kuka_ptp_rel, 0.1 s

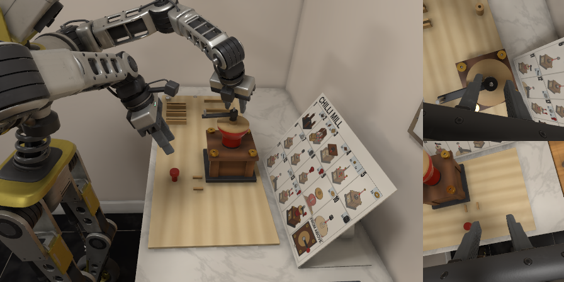R joints 131 30 -115 127 -91 64 86, 397 -70 239, 46 8 -89, 17 -99 0, 42. L joints 110 12 -108 69 -88 99 121, 551 134 241, 15 41 -90, 94 -35 0, 36. Torso joints 475. Camera 531 -693 706, -4 81 -58, 99 9 6

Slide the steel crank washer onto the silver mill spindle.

R: PTP_REL {A1 0.01, A2 -0.07, A3 0.03, A4 -0.02, A5 0.03, A6 0.02, A7 0.03}
L: PTP_REL {A1 0.99, A2 1.32, A3 0.48, A4 1.86, A5 0.19, A6 0.08, A7 -1.02}
